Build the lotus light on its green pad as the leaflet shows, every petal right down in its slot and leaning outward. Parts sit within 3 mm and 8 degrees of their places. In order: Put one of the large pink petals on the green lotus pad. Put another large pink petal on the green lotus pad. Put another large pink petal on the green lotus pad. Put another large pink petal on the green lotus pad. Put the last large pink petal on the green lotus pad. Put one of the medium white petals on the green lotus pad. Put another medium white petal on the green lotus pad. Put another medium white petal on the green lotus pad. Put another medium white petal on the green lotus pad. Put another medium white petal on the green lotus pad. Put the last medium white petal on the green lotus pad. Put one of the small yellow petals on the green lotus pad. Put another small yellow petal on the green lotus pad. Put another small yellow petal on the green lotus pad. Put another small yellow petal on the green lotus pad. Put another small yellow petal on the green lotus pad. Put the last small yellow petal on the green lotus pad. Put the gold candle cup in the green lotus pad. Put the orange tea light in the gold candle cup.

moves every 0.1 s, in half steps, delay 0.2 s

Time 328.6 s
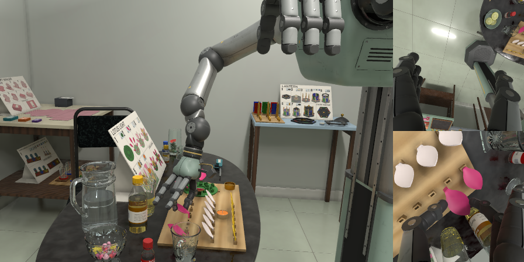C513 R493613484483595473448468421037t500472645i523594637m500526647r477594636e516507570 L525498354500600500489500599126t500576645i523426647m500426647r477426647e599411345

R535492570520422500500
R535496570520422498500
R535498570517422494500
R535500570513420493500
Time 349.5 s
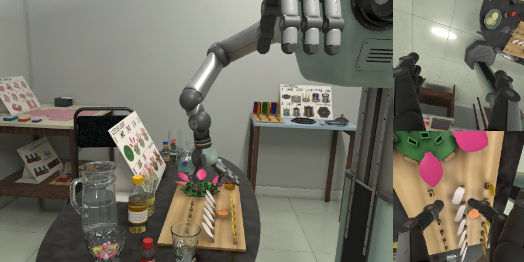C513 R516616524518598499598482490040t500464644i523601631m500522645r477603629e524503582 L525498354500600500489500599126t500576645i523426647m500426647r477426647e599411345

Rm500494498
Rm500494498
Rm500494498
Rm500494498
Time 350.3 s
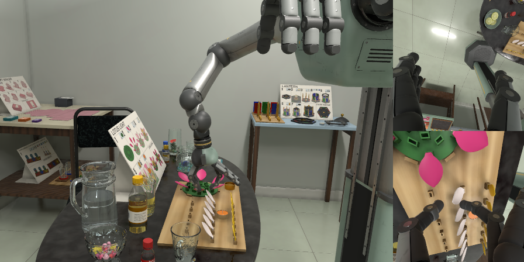C513 R516616525518598499598482490027t500464644i523601631m500509641r477603629e524503582 L525498354500600500489500599126t500576645i523426647m500426647r477426647e599411345

R515518501m500496499
R508514500m500496499
R502508500m500496499
R500504500m500496499
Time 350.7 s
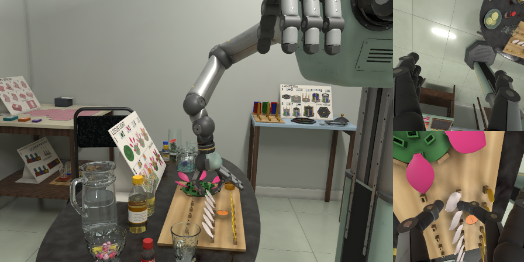C513 R519620525518598498598482491022t500464644i523601631m500504639r477603629e526505583 L525498354500600500489500599126t500576645i523426647m500426647r477426647e599411345

Rm500496499
Rm500496498
Rm500496498
Rt500507500m500494496
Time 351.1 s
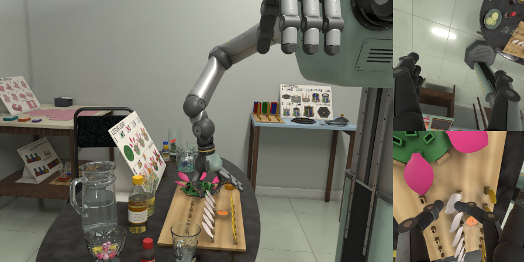C513 R519621525518598498598482491018t500464644i523601631m500500638r477603629e526506582 L525498354500600500489500599126t500576645i523426647m500426647r477426647e599411345

Rt500506501m500494496
hold
Rt500506501
Rt500506500
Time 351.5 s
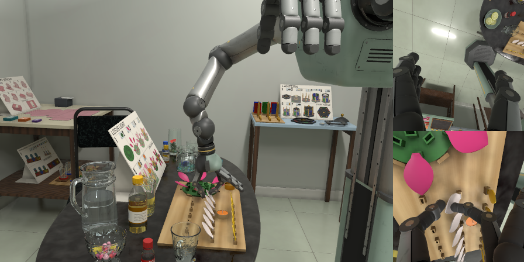C513 R519621525518598498598482491007t500469645i523601631m500494634r477603629e526506582 L525498354500600500489500599126t500576645i523426647m500426647r477426647e599411345

Rt500507500
Rt500507500
Rt500507500
Rt500505500
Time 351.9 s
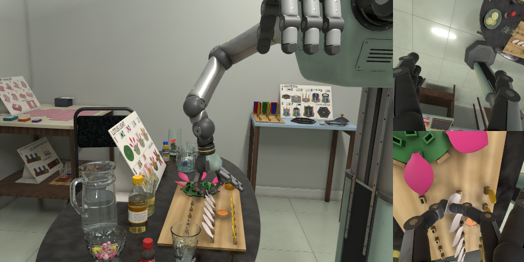C513 R519621525518598498598482491000t500475645i523601631m500492633r477603629e526506582 L525498354500600500489500599126t500576645i523426647m500426647r477426647e599411345

Rt500507499m500499499
Rt500509498m500498498
Rt500510497m500496498
Rt500510497m500495497
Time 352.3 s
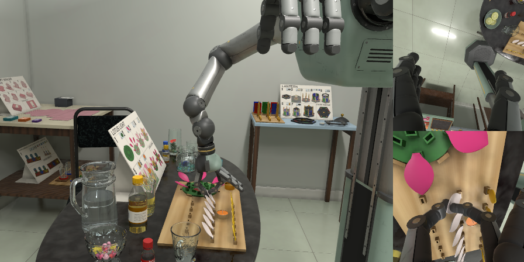C513 R519621525518598498598482491000t500479646i523601631m500493634r477603629e526506582 L525498354500600500489500599126t500576645i523426647m500426647r477426647e599411345

Rm500495497
Rt500508497
hold
R504500499
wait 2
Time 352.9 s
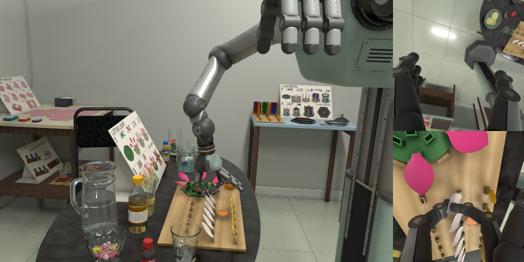C513 R519621525518598498598482491000t500481645i523601630m500494634r477603629e526506582 L525498354500600500489500599126t500576645i523426647m500426647r477426647e599411345

hold
R502494502
R502488502
R500480500
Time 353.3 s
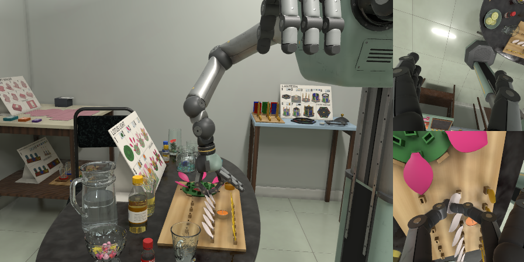C513 R519621525518598498598482491000t500480645i523601630m500494634r477603629e526506582 L525498354500600500489500599126t500576645i523426647m500426647r477426647e599411345

R500474502
R501468504500508502500e500478510
R504464507502520502500
R505468515507536503500
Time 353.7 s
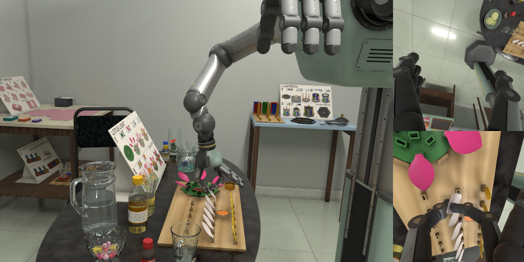C513 R519617525517598498598483490000t500480645i523601630m500494634r477603629e526504584 L525498354500600500489500599126t500576645i523426647m500426647r477426647e599411345

R505474522509554504500
R506486527509570504500
R505494532509578506500
R505498532511582506500
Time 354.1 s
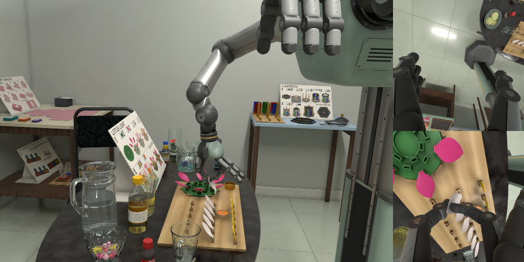C513 R520610528514599498590486458000t500480645i523601630m500494634r477603629e529500588 L525498354500600500489500599126t500576645i523426647m500426647r477426647e599411345

R505500532509582506500
R507500531508582507500
R507498531508582507500
R507498533506584507500e525484519
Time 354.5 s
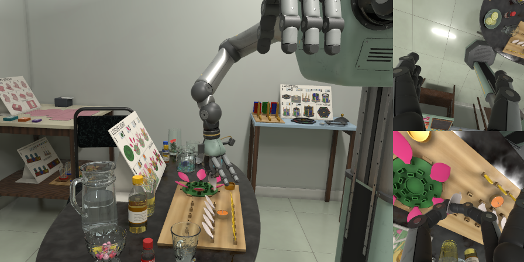C513 R520610535509600499548495413000t500480645i523601630m500494634r477603629e536499594 L525498354500600500489500599126t500576645i523426647m500426647r477426647e599411345

R507500533504584507500
R507498533504584507500
R507498531504584507500
R505498532502584508500
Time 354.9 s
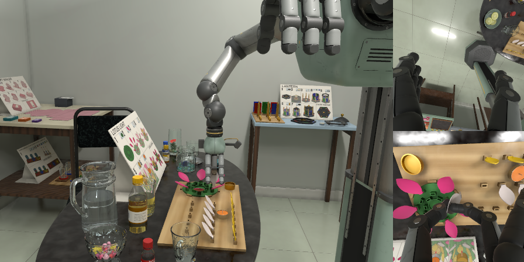C513 R521610542504600499487500401000t500480645i523601630m500494634r477603629e543496599 L525498354500600500489500599126t500576645i523426647m500426647r477426647e599411345

R507500531499582506500
R507500531498582509500
R505498532498584509500
R507498531497582507500
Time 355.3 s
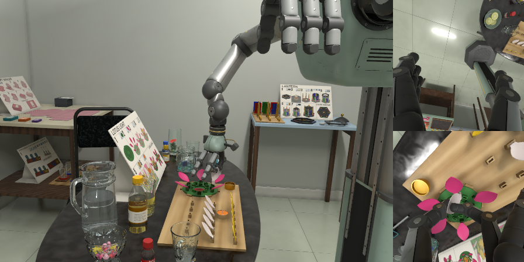C513 R522610549498600500430499428000t500480645i523601630m500494634r477603629e550493603 L525498354500600500489500599126t500576645i523426647m500426647r477426647e599411345

R507500531495582507500
R506506527495572507500
R505512523495558507500
R503516516497540505500
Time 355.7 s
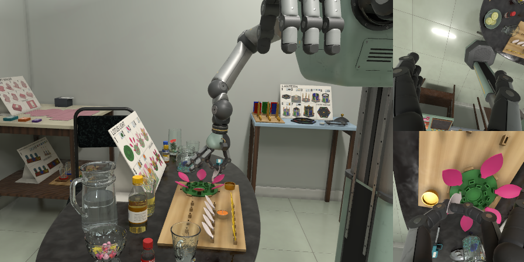C513 R523611556493600500402494482000t500480645i523601630m500494634r477603629e556489606 L525498354500600500489500599126t500576645i523426647m500426647r477426647e599411345

R504518507498522502500
R502514502498510502500
R500510502
R502504502500500500500
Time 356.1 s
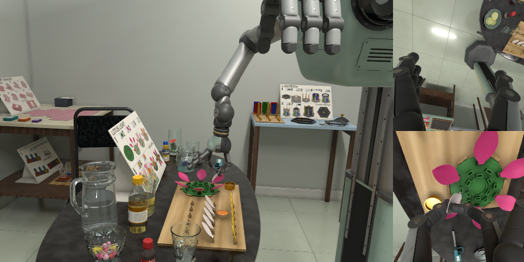C513 R523614559491600501401491508000t500480645i523601630m500494634r477603629e558489606 L525498355500600500489500599126t500576645i523426647m500426647r477426647e599411345

hold
hold
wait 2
R499500496498500500500
R499500494496502501500
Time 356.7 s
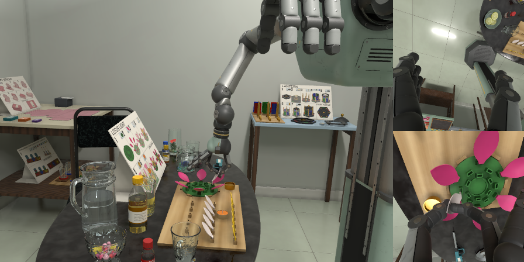C513 R523615559490600500401490509000t500480645i523601630m500494634r477603629e558490606 L525498354500600500489500599126t500576645i523426647m500426647r477426647e599411345

R501502496
R502504500
R502506500
R502506500
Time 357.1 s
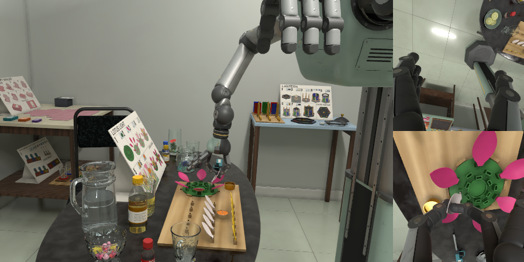C513 R523616558490600499401490510000t500480645i523601630m500494634r477603629e558490606 L525498354500600500489500599126t500576645i523426647m500426647r477426647e599411345

R502506502
R500506502
R500508500
R502512498
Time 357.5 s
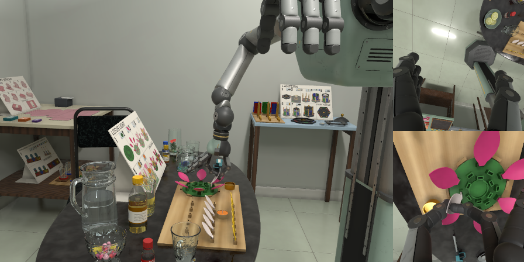C513 R523617559490600499401490510000t500480645i523601630m500494634r477603629e558491606 L525498354500600500489500599126t500576645i523426647m500426647r477426647e599411345

R502512500
R502510500e491502498
hold
hold
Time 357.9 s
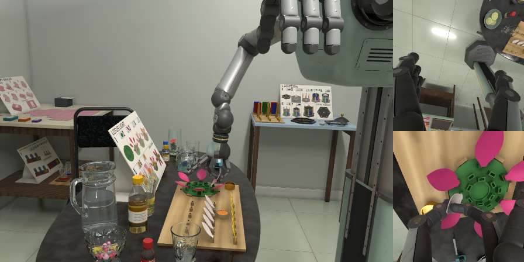C513 R523620559490600499401490510000t500480645i523601630m500494634r477603629e557492605 L525498354500600500489500599126t500576645i523426647m500426647r477426647e599411345

Rt500500499
R502500500
Rt500501498
Rt500504498m500496498
Rt500507498
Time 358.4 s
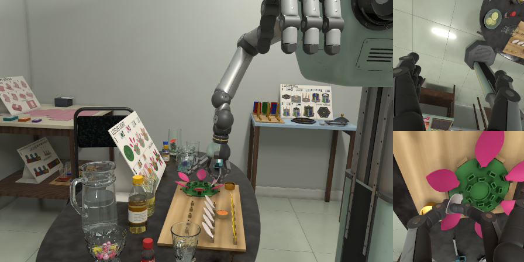C513 R523621558490600499401490510000t500479645i523601630m500493633r477603629e556492605 L525498354500600500489500599126t500576645i523426647m500426647r477426647e599411345

Rt500494500m500503503
Rm500504503
Rm500505503
Rt500493500m500504503
Rt500492500m500501502
